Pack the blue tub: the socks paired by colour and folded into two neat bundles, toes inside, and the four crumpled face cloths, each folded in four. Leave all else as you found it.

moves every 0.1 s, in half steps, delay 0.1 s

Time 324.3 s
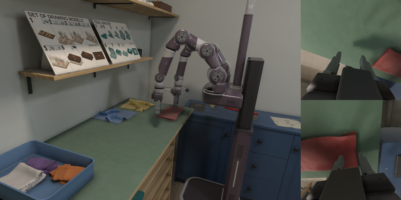C517 R562643683496599490538510592048e581520680 L518622577500600501519499598060e548501572

R504528500 L506498466498524500500
R504524500500502500500 L504498474500520500500
R502518500500502500500 L503498482500514500500
L501498490
L502498496498502500500
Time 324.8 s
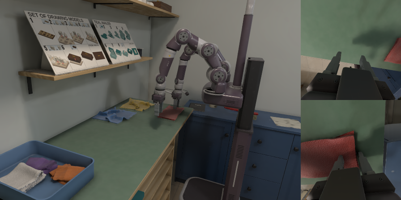C517 R563650683496599490542511590047e581525681 L519621569500600501537499593060e548500568

R502502500
hold
R502502500500500500495
hold
R500500498500500502495
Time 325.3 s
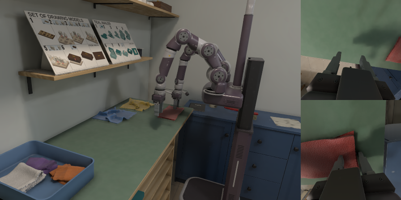C517 R563650683495599490542511590043e581525681 L519621569500600500538500593060e548500568

R500500496500500502495
R500500496 L502498502
R500500496500500500495
R500500494
R500502494500500500495
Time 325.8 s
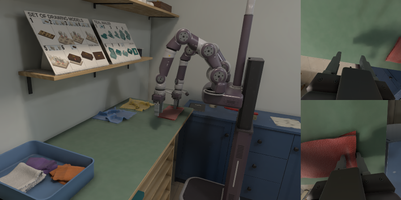C517 R562650682495599489542512590033e581525680 L519621569500600500538500593060e548500568

R500502494
R500500496500500500495
R500500494
R500502494498500500495
R500502494
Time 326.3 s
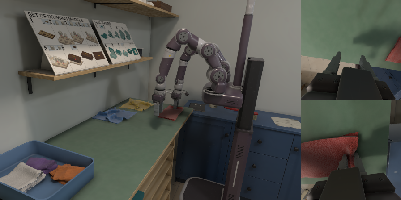C517 R562650680495599489542513590019e581526680 L519621569500600500538500593060e548501568

R500500494500500500495
R499502492
R500502494500500502495
R500502494
R500502494498500500500
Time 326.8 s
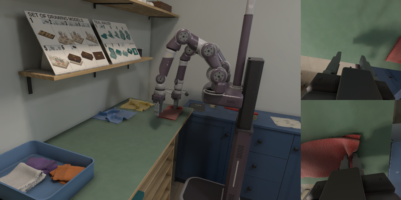C517 R561650679494599488542513590015e582526679 L519621569500600500538500593060e548501568

R500502494
R502502496500500500495
R502502496500500500500
hold
hold
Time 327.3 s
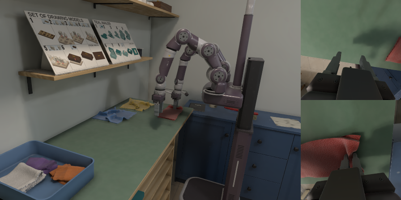C517 R561649679494599488542514590014e581526678 L519621569500600500538500593060e548500568

R502492494502500498492
R499480492504500498500
R499470488508500495500
R497460484512500493500
R495456480512500493500
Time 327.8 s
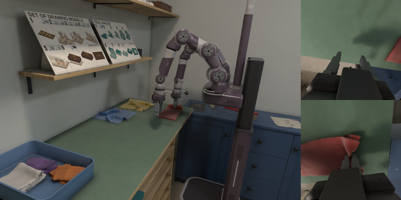C517 R560644677496600493543508590009e577518675 L519621569500600500538500593060e548500568

R494458478512500495500
R494462474512500495500
R492464471514500493500
R490466469516500493500
R488468467516500493500
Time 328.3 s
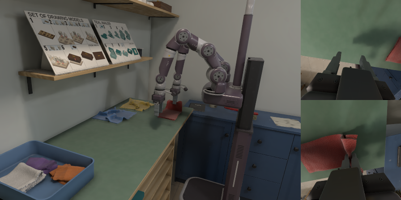C517 R557634670502600505542495591009e575509662 L519621569500600500538500593060e548500568

R487474465514502493500
R487480463514502493500
R487484461514500493500
R487486461512500493500
R485490459512500495500
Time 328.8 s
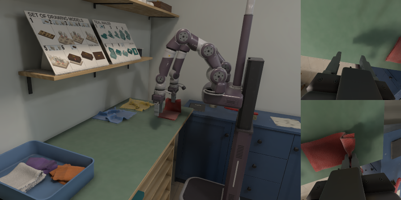C517 R553628660509598519542479589009e576508649 L519621569500600500538500593060e548500568

R485494459514500495500
R487500459512500495500
R487506459512500495500
R487512461512500493500
R485514461510500495500
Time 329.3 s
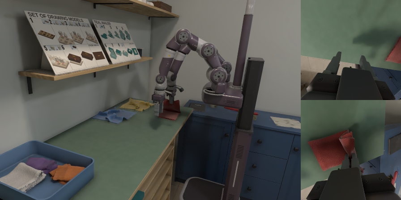C517 R549628648514594530540467585009e573514637 L519621569500600500538500593060e548500568

R485518463510500495500
R487520463510500495500
R489522463508500497500
R487522465504500500500
R488524467502500500500
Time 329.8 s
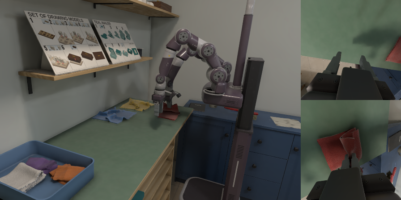C517 R544633638518591538539457582009e570525628 L519621569500600500538500593060e548500568

R490528467
R490532469500500500500
R488532471
R490528477500500500500
R497520482
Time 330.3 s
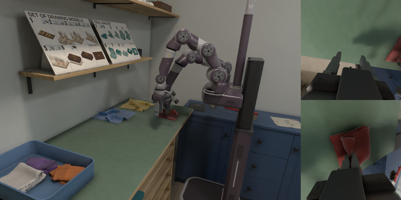C517 R540642629519590539538456581009e569536622 L519621569500600500538500593060e548500568

R499510492
hold
R502498502
hold
hold
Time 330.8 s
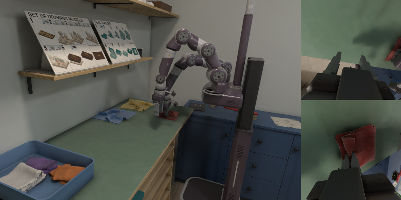C517 R540644627519590539538456581009e569538622 L519621569500600500538500593060e548500568

hold
hold
R504498502
hold
R502498502502500500500
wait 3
R504498502498500502517
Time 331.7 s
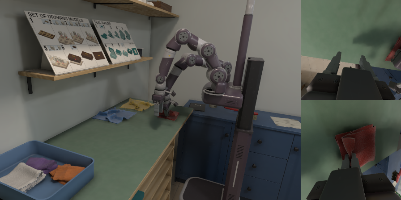C517 R540644627519590540538456581009e569538621 L519621569500600500538500593060e548500568

R502496500494500502500
R500496496492500503500
R499496492490500505500
R497498486485500509500
R495498480479500512500
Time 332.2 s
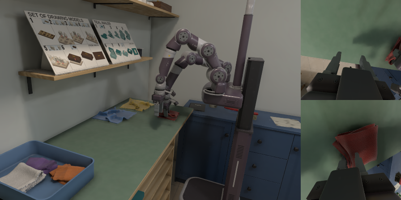C517 R539644625515594532540465585026e569534623 L519621569500600500538500593060e548500568

R490500473475500512500
R488500467473500512500
R485500463475498512500
R485498463479496510500
R492494472482496507500
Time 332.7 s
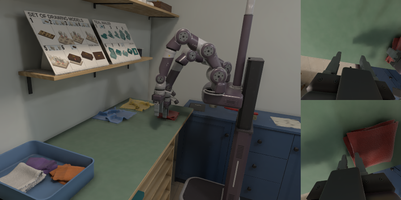C517 R535644616504599510541489590026e570530625 L519621569500600500538500593060e548500568

R497484488484496507500
R502462502488496505500
R509446513492496503500
R514446527494496502500 L504498506502500500500
R517454539 L507500512
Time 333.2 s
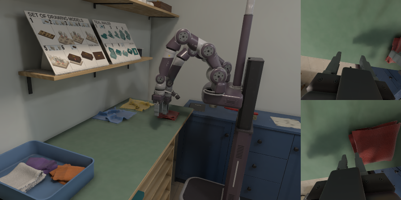C517 R536634617500600500538500593026e573519630 L519621570500600500538499593060e548500568

R524460554 L507500520
R531464570 L510502525
R534470578 L512502531502500500500
R534476580 L515502537
R534480578 L517504541504500500500
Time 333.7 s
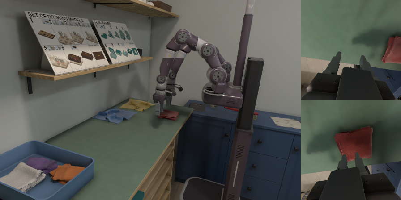C517 R543626635499600499538501593026e577507642 L521622577501600501538498593060e548501573

R533484574e507472544 L519506547504500498500e503502512
R533486576 L522508555504500498500
R534488578 L525510562506500500500
R534490580 L527514566506500500500
R534492580 L527512568506500498500
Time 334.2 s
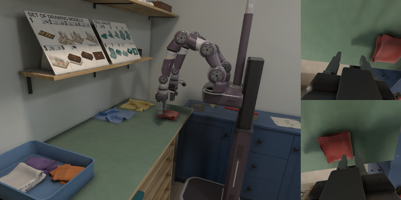C517 R552622656500600499538501593026e580501655 L527626592502600505537494593060e549503582

R533494576 L527514566506500498500
R533496574 L525516562506500498500
R531498572504500500500 L522516561506500498500
R529500570 L522516559508500497500
R529500570 L522518557508500499500
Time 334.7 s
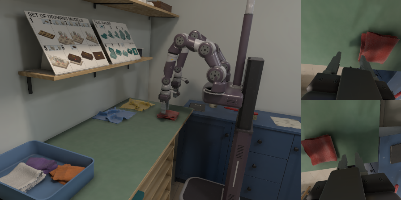C517 R560621676499600500538501593026e585499669 L533631610505599510537489592060e551508593

R529500566 L522520555508500499500
R524498552 L517518545506502498500
R519498537 L512512531506502498500
R509500519 L507504516
hold
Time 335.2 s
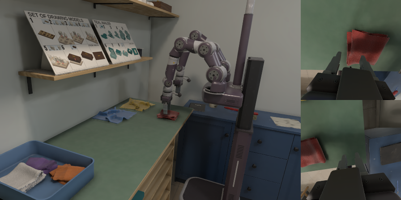C517 R565621688499600500538500593026e588499677 L537635620506599514538484591060e553513599

hold
R502498498
hold
hold
L502508502500500500508
L502516506
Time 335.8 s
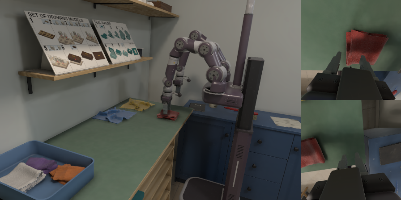C517 R565621688500600500538500593026e588499677 L537635620506599515538484591062e553513599

L503524512
L505530514
L505532510
L504530506
L504528504
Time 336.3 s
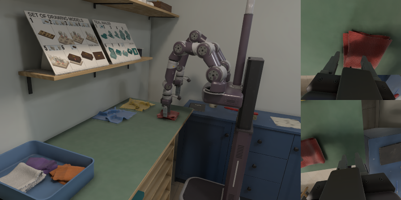C517 R565621688500600500538500593026e588499677 L538643623506599515538484591068e552521602

L502526502
L502520500
L502512500
L502506500
hold
